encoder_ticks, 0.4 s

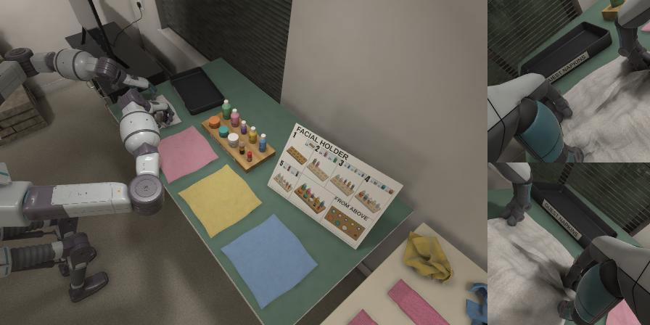R joints 112 31 -78 108 46 -81 64, 775 30 20, 0 0 -100, 98 19 0, 24, tips 22 35 153, 30 78 154, 6 80 155. L joints 112 58 -78 112 57 -67 49, 780 226 25, -1 0 -100, -99 16 1, 57, tips 22 -19 153, 30 -97 155, 6 -97 154. Torso joints 281. Base. Camera 469 -1044 1054, 36 48 -80, 79 -61 -1
3320,2398,1157,3272,2574,1124,2782,24,22,35,153,30,78,154,6,80,155,3326,2705,1163,3319,2696,1285,2601,57,22,-19,153,30,-97,155,6,-97,154,281,0,0,2048

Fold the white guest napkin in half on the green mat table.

3317,2398,1154,3272,2569,1126,2783,26,22,32,153,30,79,154,6,78,154,3323,2703,1162,3315,2693,1288,2600,57,22,-19,154,30,-97,154,6,-97,154,281,0,0,2048
